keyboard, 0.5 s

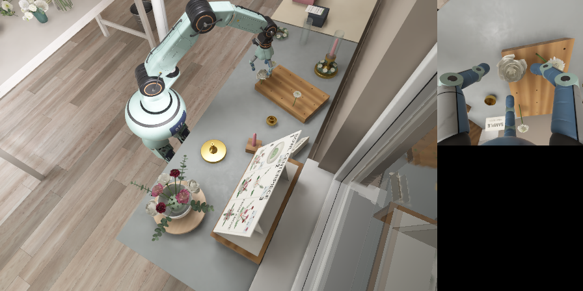R 168 1063 1088, 0 100 1, 100 0 5, 79, tips 0 -48 147, 41 24 146, -41 24 146. Base. Camera 1236, -6 87 50, 100 7 0

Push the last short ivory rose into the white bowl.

> f46 middle 1 0 0
